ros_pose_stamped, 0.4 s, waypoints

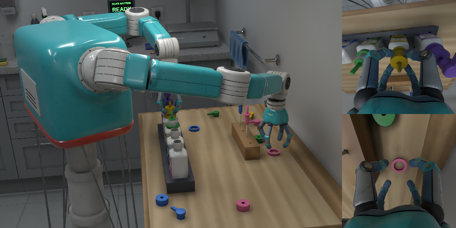R 587 -289 59, 0 0 -100, 36 -93 0, 60, tips 0 -37 123, 36 0 123, 0 37 123, -36 0 123. L 322 -45 165, 0 0 -100, -26 97 0, 35, tips 0 24 122, 24 0 123, 0 -24 123, -25 0 122. Base. Camera -357 -1292 730, 44 81 -38, 87 -50 -5
right_pose: {position: {x: 0.5871, y: -0.2888, z: 0.0594}, orientation: {x: -0.983, y: -0.182, z: -0.001, w: 0.000}}
right_gripper: {position: 0.0601}
right_thumb: {thumb_x: 0.0000, thumb_y: -0.0367, thumb_z: 0.1233}
right_index: {index_x: 0.0364, index_y: 0.0000, index_z: 0.1233}
right_middle: {middle_x: 0.0000, middle_y: 0.0368, middle_z: 0.1234}
right_ring: {ring_x: -0.0364, ring_y: 0.0000, ring_z: 0.1233}
left_pose: {position: {x: 0.3222, y: -0.0450, z: 0.1654}, orientation: {x: 0.129, y: -0.992, z: 0.002, w: 0.001}}
left_gripper: {position: 0.0351}
left_thumb: {thumb_x: 0.0000, thumb_y: 0.0242, thumb_z: 0.1223}
left_index: {index_x: 0.0238, index_y: 0.0000, index_z: 0.1226}
left_middle: {middle_x: 0.0000, middle_y: -0.0243, middle_z: 0.1227}
left_ring: {ring_x: -0.0246, ring_y: 0.0000, ring_z: 0.1220}
base: {forward: 0.0000, left: 0.0000, turn_left: 0.000}

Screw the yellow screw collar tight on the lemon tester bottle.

right_pose: {position: {x: 0.5872, y: -0.2888, z: 0.0594}, orientation: {x: -0.983, y: -0.182, z: -0.001, w: 0.000}}
right_gripper: {position: 0.0604}
right_thumb: {thumb_x: 0.0000, thumb_y: -0.0368, thumb_z: 0.1233}
right_index: {index_x: 0.0364, index_y: 0.0000, index_z: 0.1232}
right_middle: {middle_x: 0.0000, middle_y: 0.0372, middle_z: 0.1233}
right_ring: {ring_x: -0.0364, ring_y: 0.0000, ring_z: 0.1231}
left_pose: {position: {x: 0.3227, y: -0.0450, z: 0.1658}, orientation: {x: 0.446, y: -0.895, z: 0.001, w: 0.001}}
left_gripper: {position: 0.0387}
left_thumb: {thumb_x: 0.0000, thumb_y: 0.0255, thumb_z: 0.1223}
left_index: {index_x: 0.0254, index_y: 0.0000, index_z: 0.1223}
left_middle: {middle_x: 0.0000, middle_y: -0.0260, middle_z: 0.1224}
left_ring: {ring_x: -0.0262, ring_y: 0.0000, ring_z: 0.1221}
